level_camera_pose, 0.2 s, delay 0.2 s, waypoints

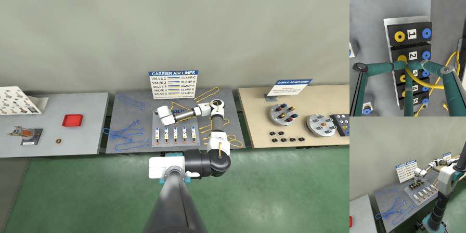R -53 1032 408, 9 96 28, 53 -29 80, 1, tips 0 -10 198, 4 3 199, -4 5 199. Base. Head -2 69. Camera 1137, 0 93 36, 100 0 0
R487758352509596528553471580001t500500500i500500500m500500500 B500500500 E500500

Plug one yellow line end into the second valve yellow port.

R487760352510596528553471580019t500516494i478487489m522484488 B500499500
